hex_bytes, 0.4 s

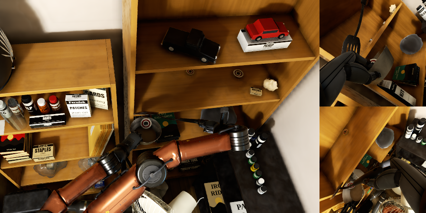R 243 958 527, -81 41 41, 57 71 42, 2, tips 15 31 105, 20 62 108, 4 30 85, -9 36 47. L 19 1145 522, 27 88 40, -46 48 -75, 0, tips 13 -33 104, 18 -43 106, 5 -42 105, -9 -46 101. Camera 2214, 8 85 52, 100 -10 0

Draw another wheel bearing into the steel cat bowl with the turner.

69F7817E075C9F8A96FFF800800800800800800803822820800800800801800800800800800FFA800800800800800800800800800800800800
